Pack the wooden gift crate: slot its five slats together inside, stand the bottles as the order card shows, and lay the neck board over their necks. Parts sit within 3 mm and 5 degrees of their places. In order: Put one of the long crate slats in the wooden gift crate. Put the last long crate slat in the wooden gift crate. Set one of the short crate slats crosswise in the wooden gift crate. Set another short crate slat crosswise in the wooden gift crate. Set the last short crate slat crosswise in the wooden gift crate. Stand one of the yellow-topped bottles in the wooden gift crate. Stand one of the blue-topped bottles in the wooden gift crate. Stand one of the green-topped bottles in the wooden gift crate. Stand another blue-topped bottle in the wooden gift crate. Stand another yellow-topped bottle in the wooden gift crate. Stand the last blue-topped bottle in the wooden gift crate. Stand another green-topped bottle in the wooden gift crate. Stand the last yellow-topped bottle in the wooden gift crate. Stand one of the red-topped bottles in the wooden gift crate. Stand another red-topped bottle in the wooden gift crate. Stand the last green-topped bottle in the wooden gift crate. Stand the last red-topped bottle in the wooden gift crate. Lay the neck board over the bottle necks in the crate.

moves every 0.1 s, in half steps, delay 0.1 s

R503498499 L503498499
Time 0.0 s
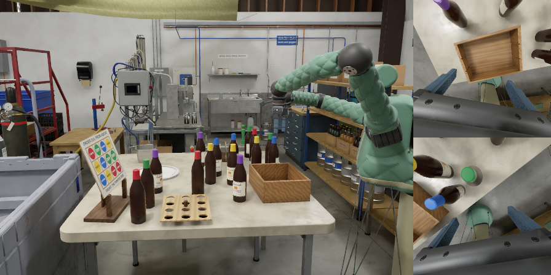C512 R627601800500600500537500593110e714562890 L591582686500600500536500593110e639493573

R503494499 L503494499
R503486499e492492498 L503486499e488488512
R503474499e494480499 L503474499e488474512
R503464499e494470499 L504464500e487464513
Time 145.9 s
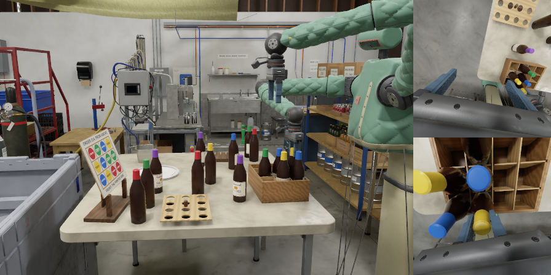C512 R614616689500600500474500597033e596532811 L568534592500600500495500600110e683454541

hold
hold
R502492501500500500515
R504496502
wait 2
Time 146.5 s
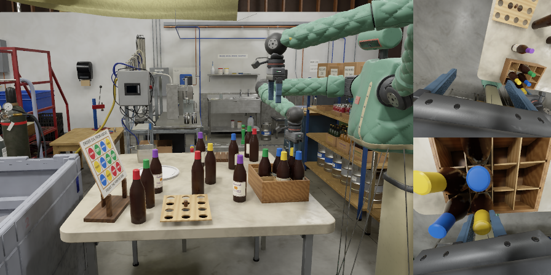C512 R614616689500600500474500597048e596532811 L568534592500600500495500600110e683454541

hold
R501490503
R502474501
R504444502
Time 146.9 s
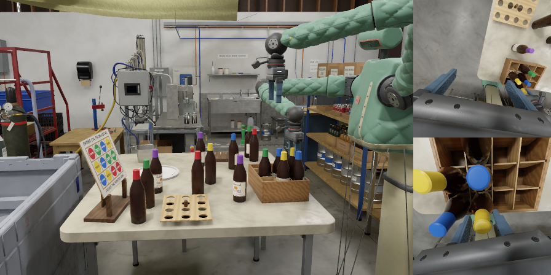C512 R614614689500600500474500597048e596531811 L568535592500600500495500600110e683454541

R505412503500500500507
R499408511
R490434524
R472462551500502500500e523480556
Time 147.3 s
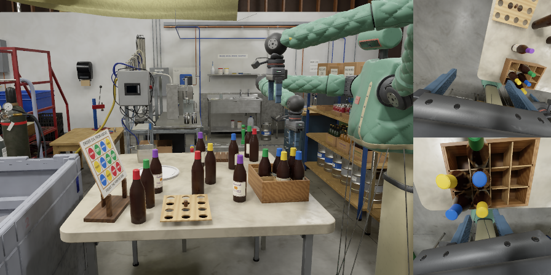C512 R613597691499600500474500597055e598521815 L568534591500600500495500600110e683454541

R454484580498504499500e538492581
R441496600500504500500e547504595
R437498609500506500500e554506598
R438500612500506500500e558506591
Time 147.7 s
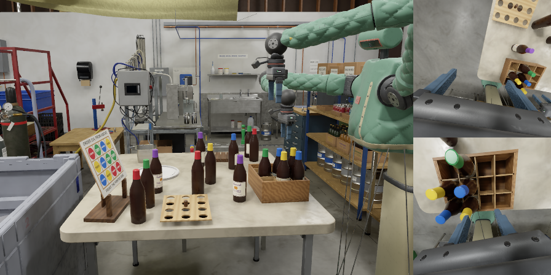C512 R602595708500600499477501597055e608520836 L568534592500600500495500600110e683454541

R435498613500504500500e560504586
R437496609502504501500
R435496608502506501500
R435498608
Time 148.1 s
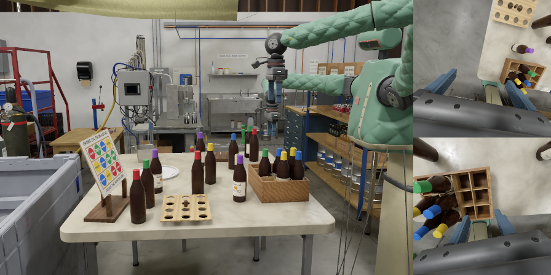C512 R588595732500600499480501598055e623521855 L568534592500600500495500600110e683455541

R433500612500504500500e550506552
R434502615502506501500e547500545
R434504615502506501500
R436508611500506500500
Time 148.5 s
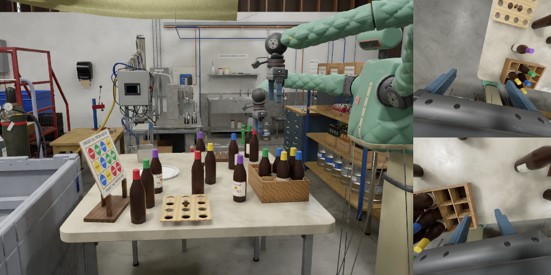C512 R572596757500600500484500599055e635522868 L568534592500600500495500600110e683455541

R437510609
R434514610501504503500e522508518
R434516610501506503500
R438512603502506501500
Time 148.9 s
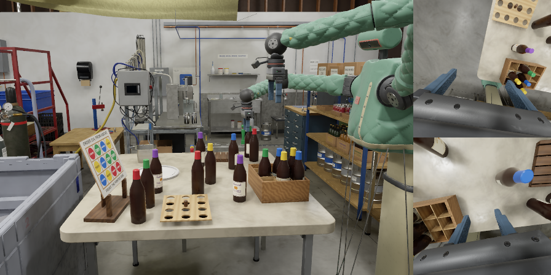C512 R556599784500600499488501599055e644524874 L568534592500600500495500600110e683454541

R440510602
R453506582502502501500
R468504556
R485500526501502503500e488500492
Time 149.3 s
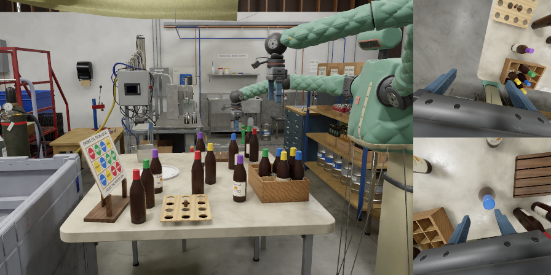C512 R545602801500600500490500600055e646526876 L567534592500600500495500600110e683454541

R496496507e487498491
R503494499e484498488 Le478502509
hold
hold
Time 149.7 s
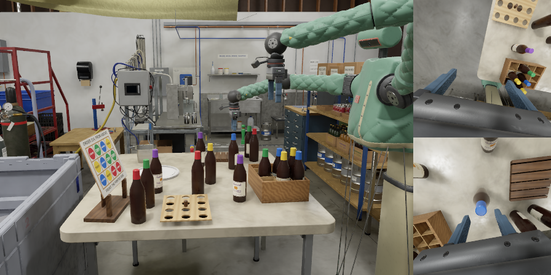C512 R544602803499600500491500600055e647525876 L568535592500600500495500600110e683455541

hold
hold
hold
R503498499
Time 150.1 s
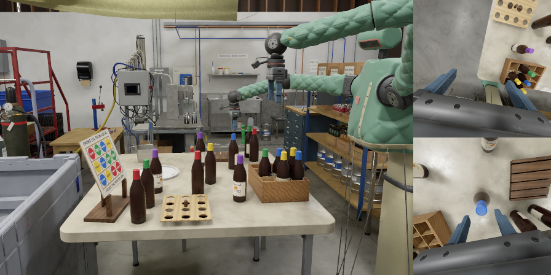C512 R544602803499600500491500600055e647525876 L567534592500600500495500600110e683454541

hold
R504496497
hold
hold
R501522498
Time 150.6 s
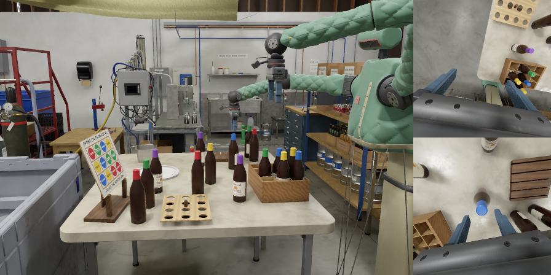C512 R544602803499600500491500600055e646525876 L568534592500600500495500600110e683454541

R501548498
R501558498499500497500
R501556498
R502544496
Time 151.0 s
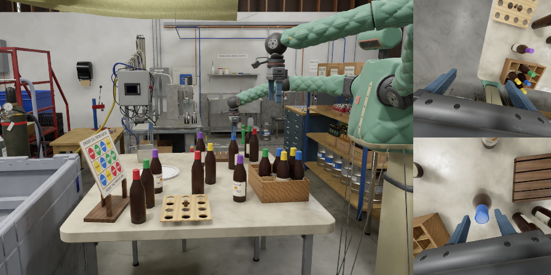C512 R543614803501600499491501600055e644529875 L567534592500600500495500600110e683454541

R505534498
R504514500
hold
R503496499
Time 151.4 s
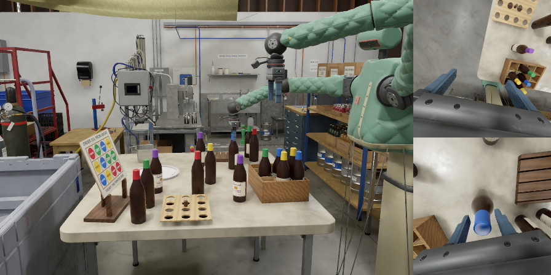C512 R544618803500600500491501600055e644531875 L568534592500600500495500600110e683454541

R503498499502500501460
R503498499502500501460
R503498499500500500460
R502498501500500500460
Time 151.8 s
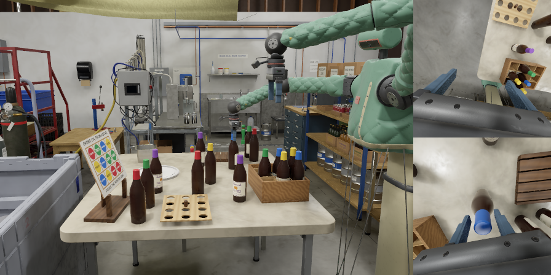C512 R543619802500600500491500600033e644531875 L568534592500600500495500600110e683454541

R502498501500500500467
hold
hold
hold
hold
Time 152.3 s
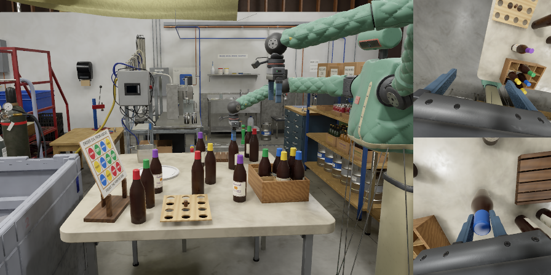C512 R543619803500600500491501600033e644531875 L568534592500600500495500600110e683454541

hold
R504478497
R504456496e487484491
R506416483e490472493
R511380470499500502500e492466494
R519374449e484466488
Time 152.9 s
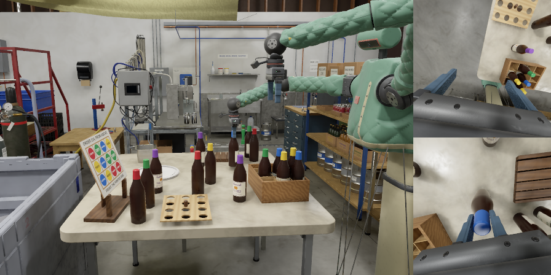C512 R544608801501600500491500600033e645526875 L567534593500600500495500600110e683454541

R523378431e471462477
R526394417e465464471
R528404407e456466463
R532424395e450470457
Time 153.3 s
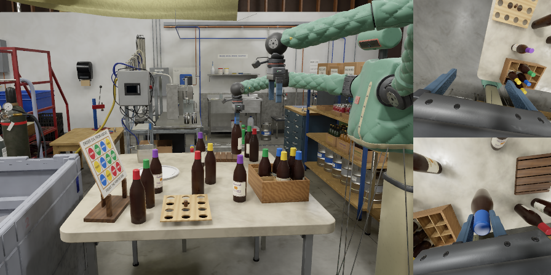C512 R550582783500600500491500600033e641518872 L568534592500600500495500600110e683455541

R536450386e441478448
R538470378e436488444
R540486379e435492438
R543492376e433492433
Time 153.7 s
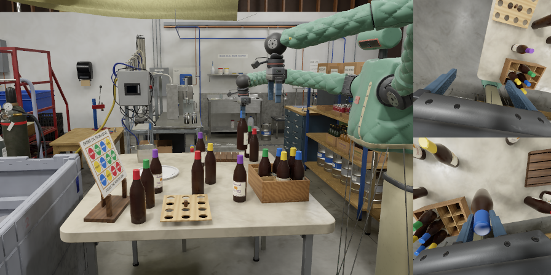C512 R558576757500600500491500600033e630514862 L567534592500600500495500600110e683454541

R542492380e432490426
R540492379e429492418
R540492379e431494414
R542492380e434492412
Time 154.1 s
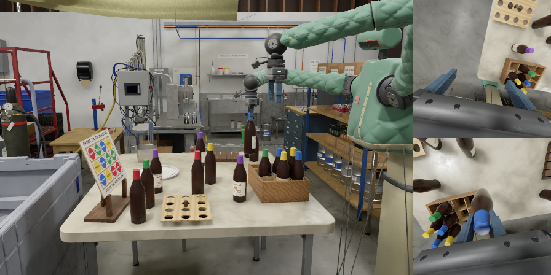C512 R566576730500600500491500600033e617511846 L568534592500600500495500600110e683454541

R537494389e439498412
R531492406e450496421
R528492425e460498433
R521492453e471502450
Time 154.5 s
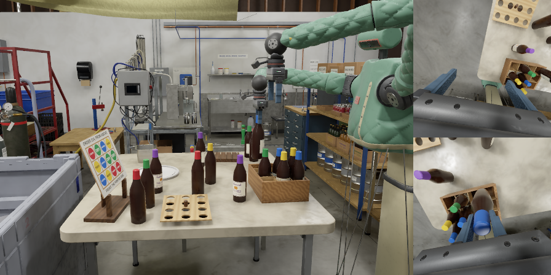C512 R573576708500600500491500600033e607509831 L567535591500600500495500600110e683454541

R513492473e479506465
R506494492e488504479
Re492504485
hold
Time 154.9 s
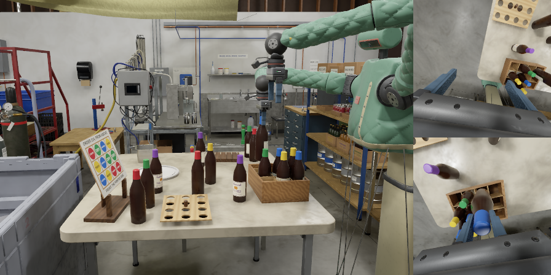C512 R574576704500600500491500600033e605509827 L568535592500600500495500600110e683454541

R502490501
hold
hold
R504492504
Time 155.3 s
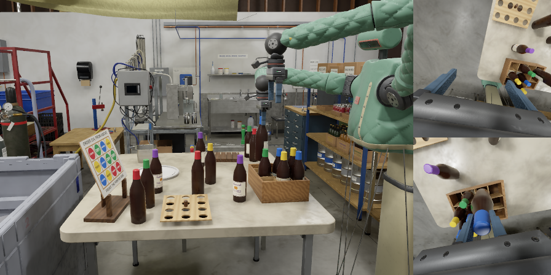C512 R574576704500600500491500600033e605509827 L568535592500600500495500600110e683454541

hold
hold
hold
hold
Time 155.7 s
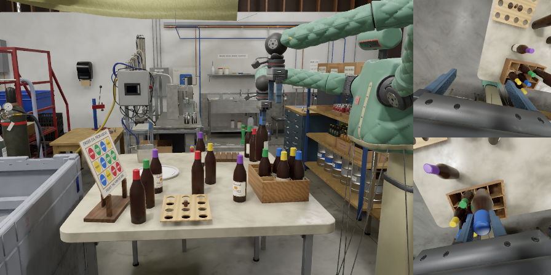C512 R575576704500600500491500600033e605509827 L568534592500600500495500600110e683454541

hold
R504514502498500499500
R504536504
R504550504e490530488
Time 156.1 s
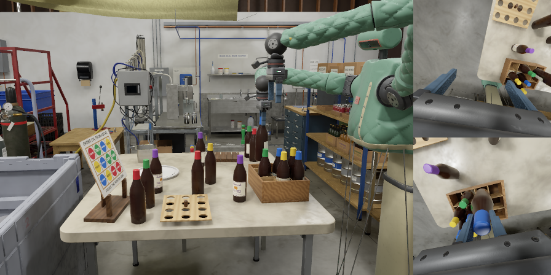C512 R575581704501600499491501600033e605512828 L568535591500600500495500600110e683454541

R503550504e489528486
R503542504e490530488
R504534502e490530488
R504542502e490528484
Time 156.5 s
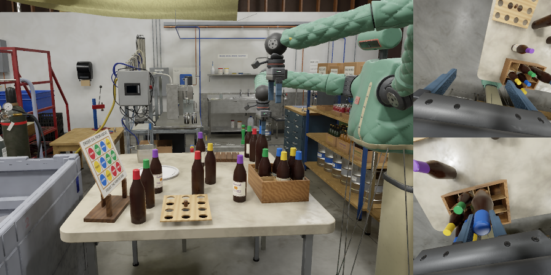C512 R575591705500600499491501600033e604517827 L567535592500600500495500600110e683454541

R504554502
R503568504
R503570504
R503562504
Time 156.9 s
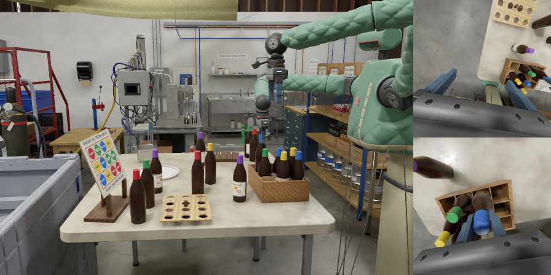C512 R575608704500600499491501600033e602526826 L568534592500600500495500600110e683455541

R503542504
R503524504
R504514502e492510485
R504502502
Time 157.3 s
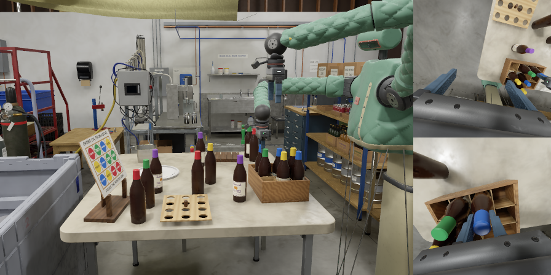C512 R575616705501600499491501600033e602530825 L567535592500600500495500600110e683455541

hold
hold
hold
R501494503
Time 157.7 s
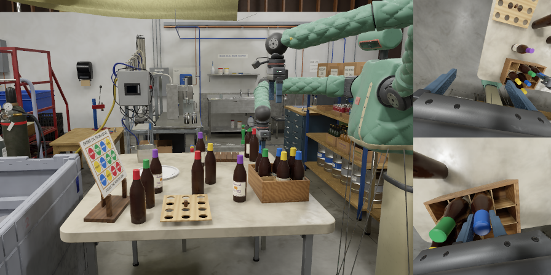C512 R575616705501600499491501600033e602529825 L568535592500600500495500600110e683455541

hold
hold
hold
R504492502
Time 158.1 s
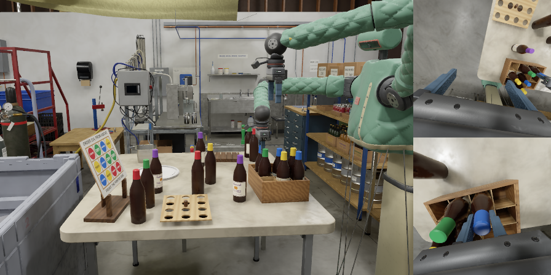C512 R574616705501600499491501600033e602529825 L567535592500600500495500600110e683455541

hold
hold
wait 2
R503496504500500500515
hold
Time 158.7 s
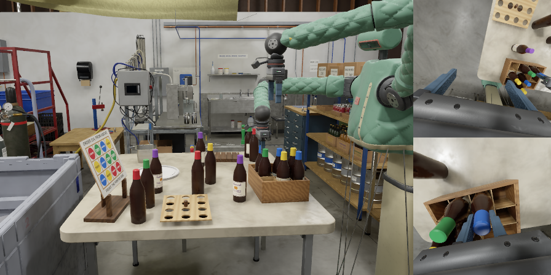C512 R575616705501600499491501600033e602529825 L567534592500600500495500600110e683455541

hold
hold
R502492501
R502476501
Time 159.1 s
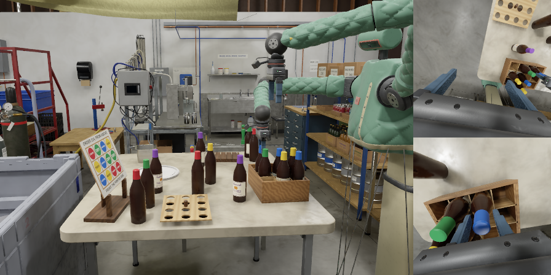C512 R575616705501600499491501600048e602529825 L568534592500600500495500600110e683455541

R504448502
R504414504
R503404513500502500507
R505416527e512462517
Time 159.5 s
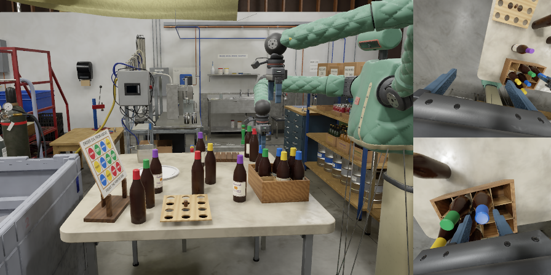C512 R574602705501600499491501600048e603522827 L567535592500600500495500600110e683455541

R506448552500504500500e522474536
R504476587500508500500
R504492614500510500500
R504496627500510500500
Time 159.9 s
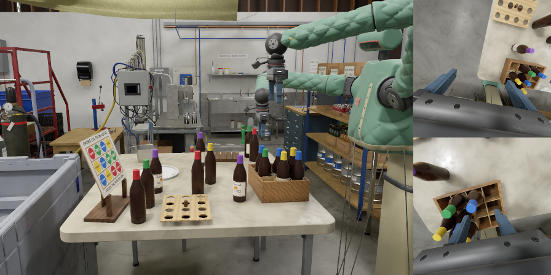C512 R575593719501600499496501600055e613518843 L568535591500600500495500600110e683455541

R506498628500510500500e566506584
R506498628500512500500e570504579
R508498624500512500500e573508574
R506500628503512499500e580512578
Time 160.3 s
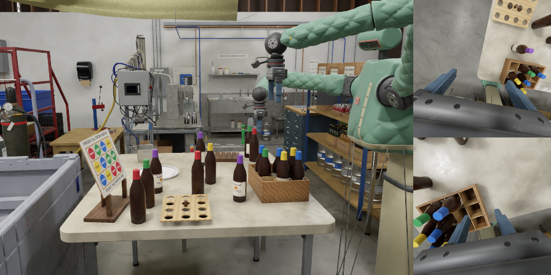C512 R576593747500600499504501600055e631519863 L568534592500600500495500600110e683455541

R505496630502510501500e582512570
R506498628500510500500e582512563
R505498625500510500500
R505498625502512501500
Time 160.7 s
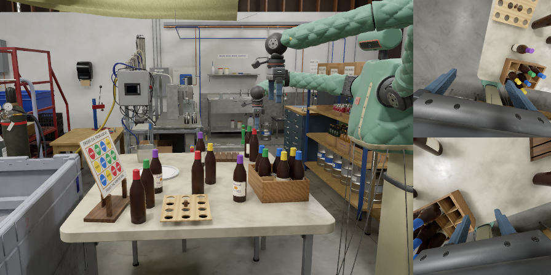C512 R576593775500600499512501599055e652522880 L568535592500600500495500600110e683456541

R504498627503512499500
R505498630501512498500e576510540
R505498625500510500500e571508533
R505498625502510501500e570510530
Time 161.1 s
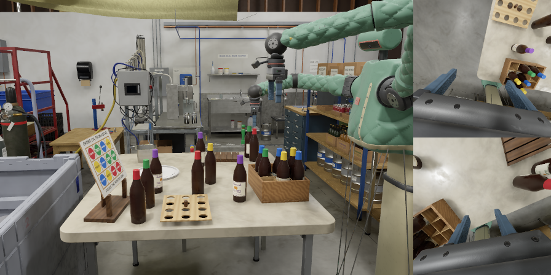C512 R577593803501600499521501598055e672524890 L568534592500600500495500600110e683455541

R505498625502512501500e565514526
R506498623502512501500e559512520
R505504625502512501500e553506515
R505510625500510500500
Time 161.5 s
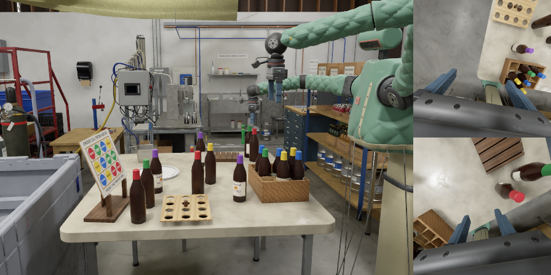C512 R577594835500600499530501595055e689527896 L568534592500600500495500600110e683455541

R507514622500510500500
R506520623502512501500
R504522618502512501500
R505520612502510501500
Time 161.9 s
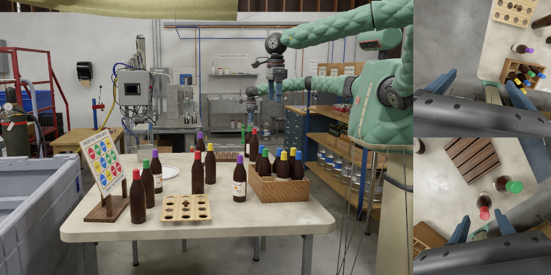C512 R578598859500600499537501593055e700530898 L568534592500600500495500600110e682455541

R506516592503508499500
R505506563
R502500532502502501500
R502498510
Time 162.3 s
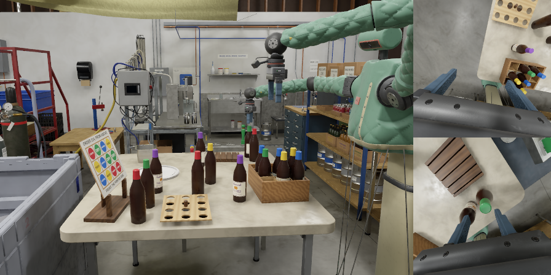C512 R578602877501600499542500591055e703531899 L568534592500600500495500600110e682455541

hold
hold
hold
hold
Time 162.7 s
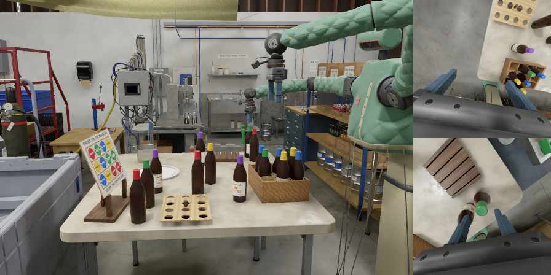C512 R578602878500600500542500591055e703531899 L568534592500600500495500600110e682455541

hold
R503496495
hold
hold
R502494496
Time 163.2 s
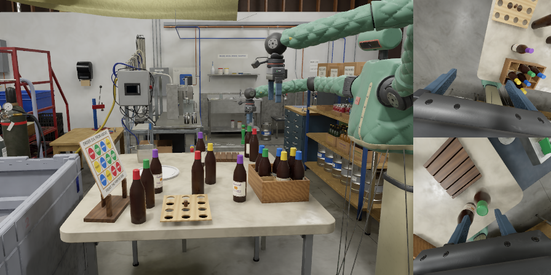C512 R578602878500600500542500591055e703531899 L568534592500600500495500600110e682455541

hold
R504500497
R503522499
R503544499
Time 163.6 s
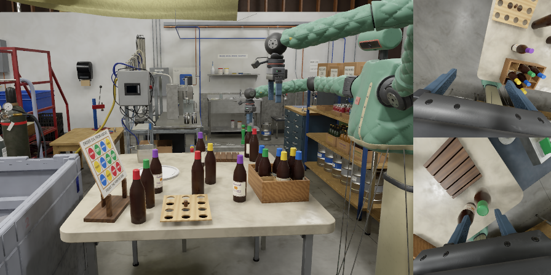C512 R578606877500600500542500591055e703531899 L568534592500600500495500600110e682455541

R503554499
R503554499
R503544499
R505532498
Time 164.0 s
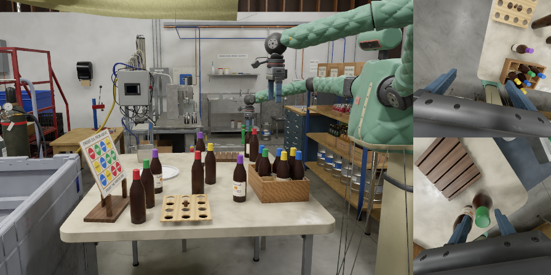C512 R578617878500600500542500591055e701532898 L567534592500600500495500600110e682455541

R504514497
hold
hold
R503494499500500500460
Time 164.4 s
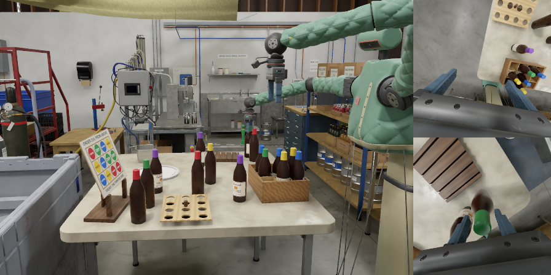C512 R578619878500600500542500591055e700532898 L568534592500600500495500600110e683455541

R503496499500500500460
R502498496500500500460
R502496496500500500466
hold
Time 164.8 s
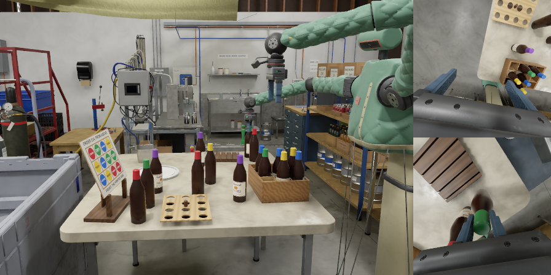C512 R578619878500600500542500591033e700532898 L568534592500600500495500600110e682455541

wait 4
R504478497
R504452497
R501412498
R504378497
